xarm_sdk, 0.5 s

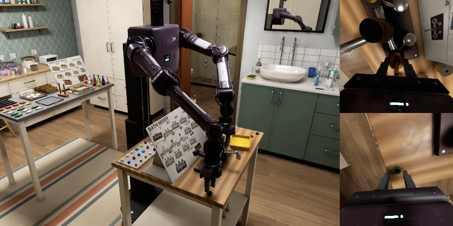R 553 -352 40, -1 0 -100, 15 99 0, 38. L 492 -24 87, 0 0 -100, -91 41 1, 40. Base. Camera 888 -1250 814, -48 79 -40, 86 51 -1
right.set_servo_cartesian([552.6, -351.8, 40.4, -180.0, -0.3, 171.4])
right.set_gripper_position(294)
left.set_servo_cartesian([492.1, -24.1, 86.9, 179.7, 0.1, -114.3])
left.set_gripper_position(311)
base.move(0.0, 0.0, 0.0)

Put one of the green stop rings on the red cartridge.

right.set_servo_cartesian([553.7, -350.4, 15.4, -180.1, 0.1, 171.4])
left.set_servo_cartesian([492.5, -25.2, 87.0, 180.3, -0.1, -114.8])
left.set_gripper_position(411)
base.move(0.1, -0.1, 0.0)
